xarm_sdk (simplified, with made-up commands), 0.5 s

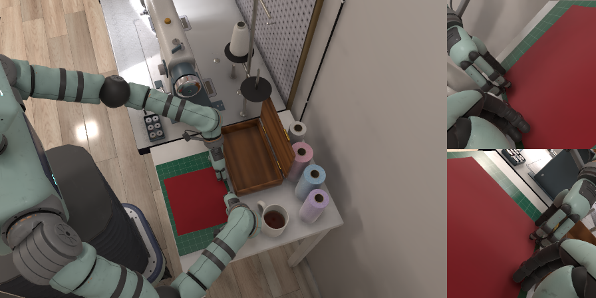R 488 -228 20, 1 2 -100, 28 96 2, 36, tips 12 15 104, 18 64 105, 3 64 105. L 515 -91 17, 0 -1 -100, 10 99 -1, 36, tips 13 -15 105, 18 -64 105, 4 -64 105. Base. Camera 269 -554 1195, 23 40 -89, 88 -48 1
right.set_servo_cartesian([488.0, -228.0, 19.7, 179.0, 0.3, 163.9])
right.set_gripper_position(381)
right.move_thumb(12.2, 15.0, 104.3)
right.move_index(17.7, 63.7, 105.2)
right.move_middle(3.5, 63.6, 105.1)
left.set_servo_cartesian([515.5, -91.2, 16.7, -179.3, 0.2, 174.2])
left.set_gripper_position(378)
left.move_thumb(13.1, -15.3, 104.8)
left.move_index(17.7, -63.8, 105.2)
left.move_middle(3.5, -63.6, 105.0)
base.move(0.0, 0.0, 0.0)

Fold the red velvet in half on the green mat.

right.set_servo_cartesian([488.5, -227.5, 15.7, 179.0, 0.2, 163.9])
right.set_gripper_position(384)
right.move_thumb(12.3, 14.7, 104.3)
right.move_index(17.7, 63.1, 105.3)
right.move_middle(3.5, 63.3, 105.0)
left.set_servo_cartesian([515.1, -91.1, 13.5, -178.9, 0.1, 174.2])
left.set_gripper_position(381)
left.move_thumb(12.3, -14.7, 104.3)
left.move_index(17.7, -63.1, 105.3)
left.move_middle(3.5, -63.2, 105.0)
base.move(-0.1, 0.1, 0.0)
